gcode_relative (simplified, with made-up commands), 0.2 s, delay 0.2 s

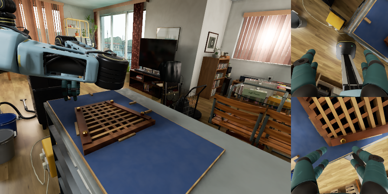R 353 -201 121, 0 0 -100, -87 -49 0, 59, tips 18 -37 131, 19 38 131, -19 37 131, -19 -37 131. L 385 144 263, 0 0 -100, 0 -100 0, 112, tips 19 66 131, 19 -66 131, -19 -66 131, -19 66 131. Base. Camera -172 -666 372, 91 21 -35, 25 -97 8

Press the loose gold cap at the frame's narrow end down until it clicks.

T1 G91 G1 X-1.3 Y0.3 Z10.1 A0.0 B0.0 C0.0 S60.2
